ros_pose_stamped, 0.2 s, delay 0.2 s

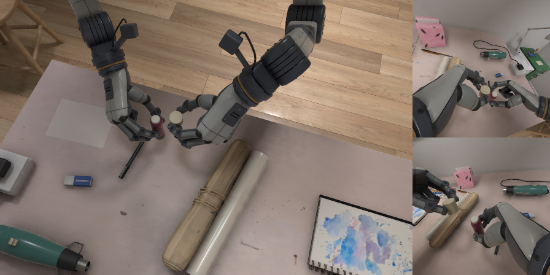R 528 -3 860, 2 72 -69, 100 -4 -1, 19, tips 17 30 125, 24 63 125, 5 63 125, -10 43 56, -22 42 51. L 533 58 939, -10 -76 -65, -98 -4 20, 19, tips 15 -30 124, 24 -64 125, 7 -63 125, -10 -42 56, -22 -42 51. Camera 794 177 1511, -39 -10 -92, -29 96 2
right_pose: {position: {x: 0.5282, y: -0.0026, z: 0.8601}, orientation: {x: -0.664, y: -0.637, z: -0.280, w: 0.274}}
right_gripper: {position: 0.0185}
right_thumb: {thumb_x: 0.0166, thumb_y: 0.0296, thumb_z: 0.1246}
right_index: {index_x: 0.0237, index_y: 0.0634, index_z: 0.1254}
right_middle: {middle_x: 0.0053, middle_y: 0.0628, middle_z: 0.1248}
right_ring: {ring_x: -0.0098, ring_y: 0.0431, ring_z: 0.0556}
right_little: {little_x: -0.0220, little_y: 0.0420, little_z: 0.0509}
left_pose: {position: {x: 0.5330, y: 0.0581, z: 0.9393}, orientation: {x: 0.684, y: -0.596, z: 0.232, w: 0.351}}
left_gripper: {position: 0.0190}
left_thumb: {thumb_x: 0.0155, thumb_y: -0.0296, thumb_z: 0.1243}
left_index: {index_x: 0.0244, index_y: -0.0642, index_z: 0.1255}
left_middle: {middle_x: 0.0065, middle_y: -0.0631, middle_z: 0.1249}
left_ring: {ring_x: -0.0100, ring_y: -0.0422, ring_z: 0.0560}
left_little: {little_x: -0.0219, little_y: -0.0423, little_z: 0.0508}

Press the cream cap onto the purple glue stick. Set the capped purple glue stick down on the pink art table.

right_pose: {position: {x: 0.5284, y: -0.0027, z: 0.8604}, orientation: {x: -0.664, y: -0.637, z: -0.280, w: 0.273}}
right_gripper: {position: 0.0038}
right_thumb: {thumb_x: 0.0173, thumb_y: 0.0435, thumb_z: 0.1206}
right_index: {index_x: 0.0227, index_y: 0.0569, index_z: 0.1236}
right_middle: {middle_x: 0.0056, middle_y: 0.0570, middle_z: 0.1227}
right_ring: {ring_x: -0.0100, ring_y: 0.0426, ring_z: 0.0561}
right_little: {little_x: -0.0216, little_y: 0.0421, little_z: 0.0511}
left_pose: {position: {x: 0.5343, y: 0.0326, z: 0.9363}, orientation: {x: 0.690, y: -0.589, z: 0.213, w: 0.362}}
left_gripper: {position: 0.0040}
left_thumb: {thumb_x: 0.0172, thumb_y: -0.0461, thumb_z: 0.1193}
left_index: {index_x: 0.0228, index_y: -0.0548, index_z: 0.1228}
left_middle: {middle_x: 0.0059, middle_y: -0.0569, middle_z: 0.1225}
left_ring: {ring_x: -0.0101, ring_y: -0.0424, ring_z: 0.0559}
left_little: {little_x: -0.0214, little_y: -0.0419, little_z: 0.0511}
